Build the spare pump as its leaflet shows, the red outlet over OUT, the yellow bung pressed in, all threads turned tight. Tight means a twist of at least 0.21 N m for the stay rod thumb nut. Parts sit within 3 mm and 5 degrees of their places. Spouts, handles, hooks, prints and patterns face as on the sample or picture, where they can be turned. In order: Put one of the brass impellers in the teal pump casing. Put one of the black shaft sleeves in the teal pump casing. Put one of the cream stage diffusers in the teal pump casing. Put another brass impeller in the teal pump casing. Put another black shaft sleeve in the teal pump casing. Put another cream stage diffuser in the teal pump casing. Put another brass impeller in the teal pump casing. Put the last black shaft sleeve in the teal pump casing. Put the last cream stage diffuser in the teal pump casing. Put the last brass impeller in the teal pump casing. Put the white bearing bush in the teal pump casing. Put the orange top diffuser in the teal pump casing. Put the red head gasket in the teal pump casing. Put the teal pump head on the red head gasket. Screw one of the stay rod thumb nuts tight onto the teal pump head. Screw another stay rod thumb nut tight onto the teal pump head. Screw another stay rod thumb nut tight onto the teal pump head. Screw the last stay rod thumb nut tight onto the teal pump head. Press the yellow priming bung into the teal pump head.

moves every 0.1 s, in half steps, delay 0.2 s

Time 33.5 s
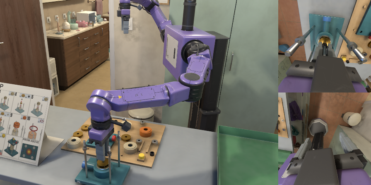C525 R479573635500600500481500598094e520538705 L472649433500600500534500594018e550590464

hold
hold
L500500500500500500540
L500500500500500500540
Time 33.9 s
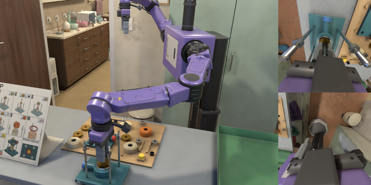C525 R479573635500600500481500598094e520538705 L472650433500600500534500594018e550590464

L500500500500500500540
L500500500500500500517
hold
hold
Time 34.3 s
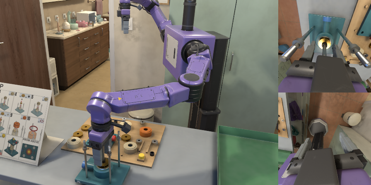C525 R479573635500600500481500598094e520538705 L472650433500600500534500594067e550590464

L502494501
L502466501
L500434500
L500400500
L500382503
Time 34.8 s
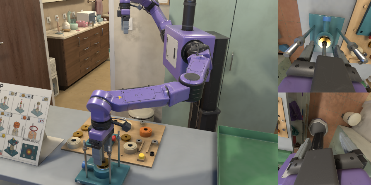C525 R479573635500600500481500598094e520538705 L472646433500600500534500594067e551589464

L506374512e504470498
L515384523
L534418552
L553458580
